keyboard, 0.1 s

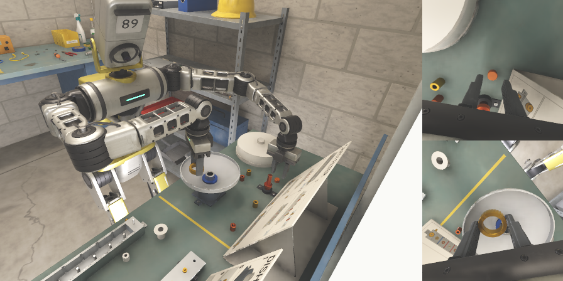R -24 508 634, 0 100 0, -32 0 95, 46. L 288 621 754, 0 100 0, 77 0 -64, 34. Base. Camera 668, 2 54 84, 100 -4 0

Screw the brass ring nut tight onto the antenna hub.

R> d11 f9 w10 q1 x10
